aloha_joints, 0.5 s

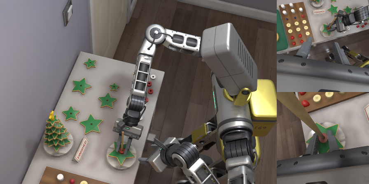R joints 99 14 -114 96 -97 26 19, 459 114 73, 23 63 -74, 94 -34 0, 24. L joints 151 75 -109 115 -60 84 4, 375 258 358, 43 -38 -82, -66 -75 0, 55. Torso joints 405. Base. Camera 483 806 1564, -5 -55 -84, -100 0 6
[2.637, 1.303, -1.903, 2.005, -1.040, 1.463, 0.076, 0.50, 1.728, 0.241, -1.993, 1.677, -1.686, 0.459, 0.329, 0.22, 0.405, 0.000, 0.000, 0.000]

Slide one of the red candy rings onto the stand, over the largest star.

[2.637, 1.303, -1.903, 2.005, -1.040, 1.463, 0.076, 0.50, 1.722, 0.242, -1.995, 1.674, -1.690, 0.456, 0.326, 0.58, 0.405, 0.000, 0.000, 0.000]
